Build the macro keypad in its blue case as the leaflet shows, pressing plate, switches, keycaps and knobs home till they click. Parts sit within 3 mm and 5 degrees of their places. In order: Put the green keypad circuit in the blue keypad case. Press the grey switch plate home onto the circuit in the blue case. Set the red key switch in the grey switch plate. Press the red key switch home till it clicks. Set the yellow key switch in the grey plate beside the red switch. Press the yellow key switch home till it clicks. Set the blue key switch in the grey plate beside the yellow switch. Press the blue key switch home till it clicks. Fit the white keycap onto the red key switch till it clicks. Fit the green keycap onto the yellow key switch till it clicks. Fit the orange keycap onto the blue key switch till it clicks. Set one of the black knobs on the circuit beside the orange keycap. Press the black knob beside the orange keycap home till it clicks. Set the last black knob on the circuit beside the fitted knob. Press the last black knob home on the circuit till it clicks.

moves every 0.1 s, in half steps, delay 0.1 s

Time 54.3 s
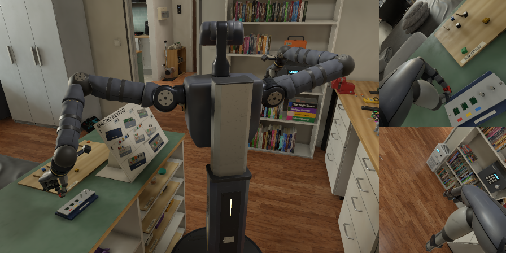C523 R614600634500600500486500599096t515488623i521606624m504606625r487607622l472604602e663556543 L378654455499600499591500459002t515466624i516444625m507455562r489457556l478458551e393564507

L527510468
L515512481
L506510492
hold
Lt503488497
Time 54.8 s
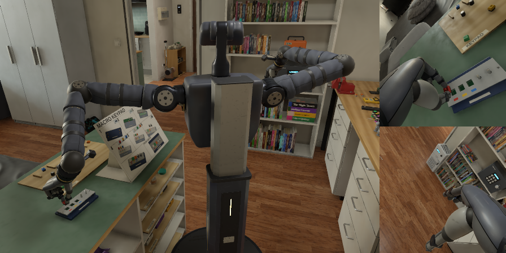C523 R614600634500600500486500599096t515488623i521606624m504606625r487607622l472604602e663556543 L382656450499600499592500462002t515466623i516444625m507455562r489457556l478458551e393570504

hold
L500500500500498500500
L500506500499494502500
L501512498499492502500
L503516500499494502500
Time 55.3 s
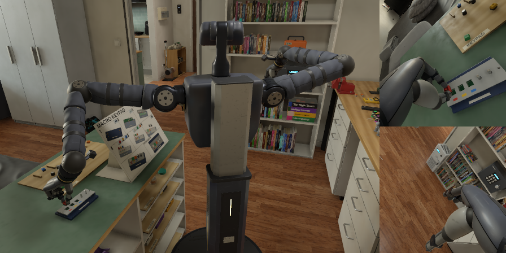C523 R614600634500600500486500599096t515488623i521606624m504606625r487607622l472604602e663556543 L382658450499600498594500465002t516466624i516444625m507455562r489457556l478458551e393570504

L500518500
L500516500
L500512500
L500512500
L500510500
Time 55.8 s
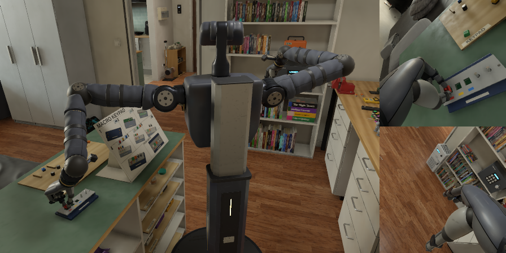C523 R614600634500600500486500599096t515488623i521606624m504606625r487607622l472604602e663556543 L382662450498600498594501466002t516466624i516443625m507455562r489457556l478458551e392572503

L500506500
hold
hold
L500494500
L500484500
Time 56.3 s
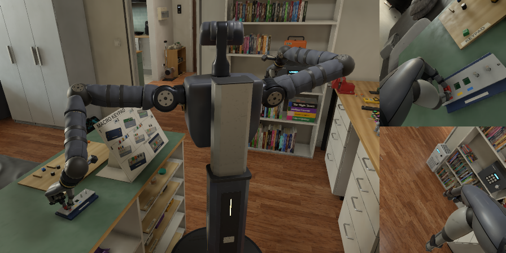C523 R614600634500600500486500599096t515488623i521606624m504606625r487607622l472604602e663556543 L382662450498600498594501466002t516466624i516443625m507455562r489457556l478458551e392572503

hold
Lt500488496
hold
L500500500
hold
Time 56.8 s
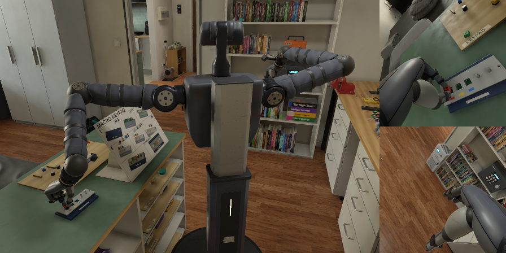C523 R614600634500600500486500599096t515488623i521606624m504606625r487607622l472604602e663556543 L382660450498600498594501466002t515466624i516443625m507455562r489457556l478458551e392571503

L500500500500510500500
L500500500500520503500
L498504499500516503500
L498508499
L500508500
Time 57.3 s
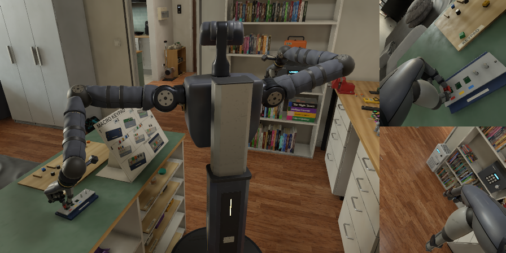C523 R614600634500600500486500599096t515488623i521606624m504606625r487607622l472604602e663556543 L382661450497600498590502457002t515466624i516443625m507455562r489457556l478458551e392574502

L502510501
hold
hold
hold
L498496499
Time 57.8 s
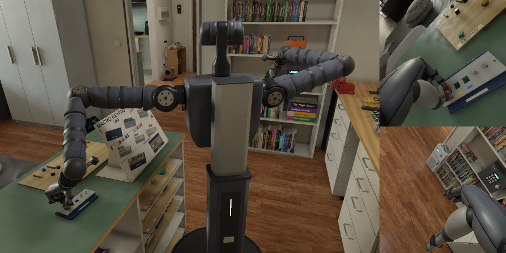C523 R614601634500600500486500599096t515488623i521606624m504606625r487607622l472604602e663556543 L382662450497600498590502457002t515466624i516443625m507455562r489457556l478458551e392574502

L498488499
L500490500
hold
L500498500
hold
hold
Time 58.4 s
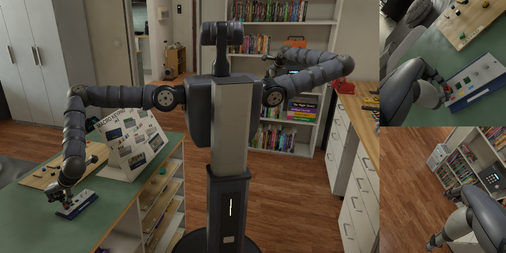C523 R614600634500600500486500599096t515488623i521606624m504606625r487607622l472604602e663556543 L382660450497600498590502457002t515466624i516443625m507455562r489457556l478458551e392573502

hold
L498500499502492497500
L498500499504486495500
L498504499502488497500
L500508500
L500510500
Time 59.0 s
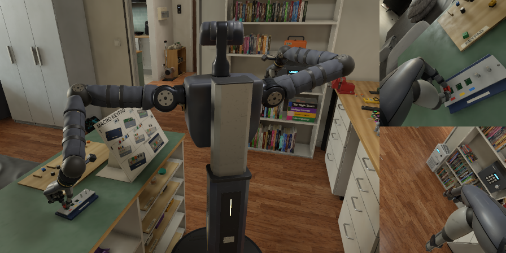C523 R614600634500600500486500599096t515488623i521606624m504606625r487607622l472604602e663556543 L382661450499600500593501464002t515466624i516443625m507455562r489457556l478458551e392573503

L500510500
hold
L500506500
hold
hold
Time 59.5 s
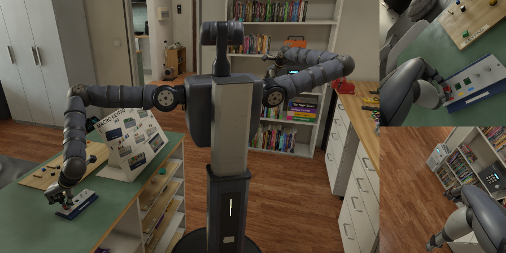C523 R615601634500600500486500599096t515488623i521606624m504606625r487607622l472604602e663556543 L382662450499600500593501464002t515466624i516443625m507455562r489457556l478458551e392573502

L500496500
L500490500
L498490499t503488496
hold
hold
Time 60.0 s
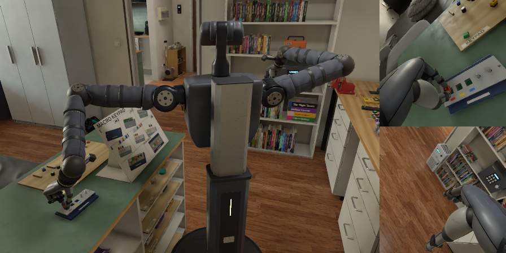C523 R614600634500600500486500599096t515488623i521606624m504606625r487607622l472604602e663556543 L382660450499600500593501464002t516466624i516443625m507455562r489457556l478458551e392572503

hold
L500500500500506497500
L503502500499510494500
L503504500498506496500
L500506500
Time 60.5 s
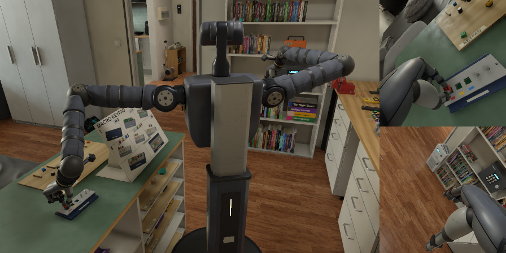C523 R614600634500600500486500599096t515488623i521606624m504606625r487607622l472604602e663556543 L382661450502600499592498460002t516466624i516443625m507455562r489457556l478458551e392573503

L500508500
L500510500
L500508500
Lt500491497i501510497
hold
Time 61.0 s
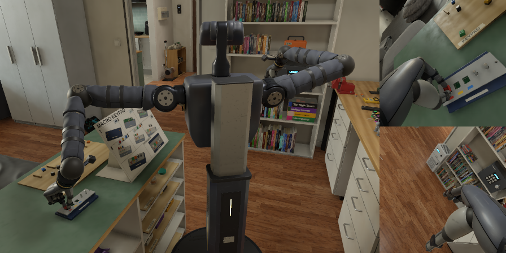C523 R614600634500600500486500599096t515488623i521606624m504606625r487607622l472604602e663556543 L382663450502600499592498460001t516465624i516443625m507455562r489457556l478458551e392574502

Lm500500501r500500501
Lt500494498i501508497
Lt500498499i500503499r501500500
L500502500t500501500i500499500m500500499r500500499
Lt501502500i500498500m500500499
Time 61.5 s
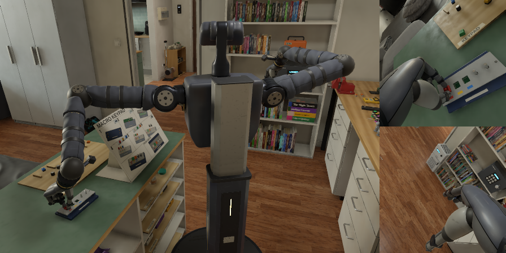C523 R614600634500600500486500599096t515488623i521606624m504606625r487607622l472604602e663556543 L382663450502600499592498460003t516466624i516442626m507455563r490458556l478458551e392574502

L500500500t501503500i500497500
L500498500t500503500i499496500
L500496500t500502500i499496500
L500490500502500501500t499500500i499496500m500500502r500501502l500501501
L503488500502500504500t499497501i501505500m500501512r500502510l501503509
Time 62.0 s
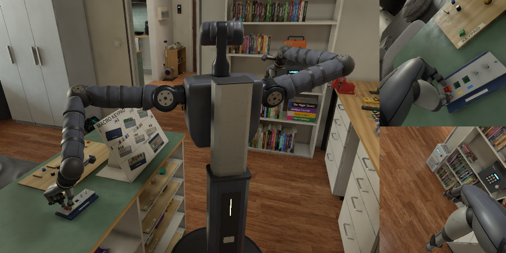C523 R614600634500600500486500599096t515488623i521606624m504606625r487607622l472604602e663556543 L382662450502600499592498460009t516470624i515437626m507455562r490458556l478458551e392573502

L503490500
L500494500t500496501
L498498499t500495500i500503500
L500502500t500496499i500505499l501500500
L500508500t500497500i500501500l501500500
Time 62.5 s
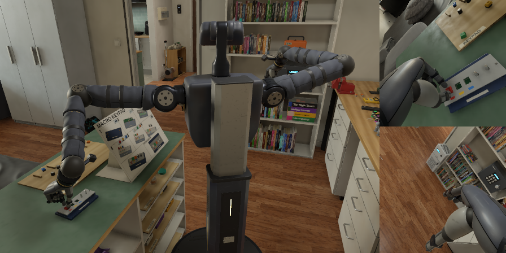C523 R614600634500600500486500599096t515488623i521606624m504606625r487607622l472604602e663556543 L382661450500600500592500460000t515464624i516444626m507456574r490460566l479461560e392573502

L500512500l500500499
L500516500l499500500
L500518500l499500500
L500524500i500498500l501500500
L500528500t499500500l501500500
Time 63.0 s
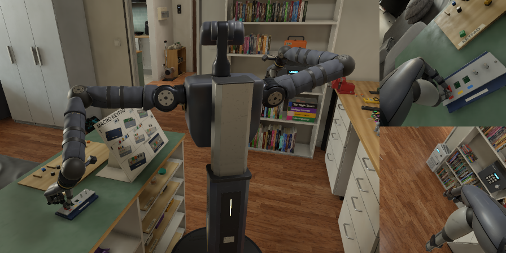C523 R615601634500600500486500599096t515488623i521606624m504606625r487607622l472604602e663556543 L382662450500600499592500460000t515463625i516444626m507456574r490460566l478461560e392575502

hold
L499526502
hold
hold
L499506502i499502500
L498488503t499505499i499497500
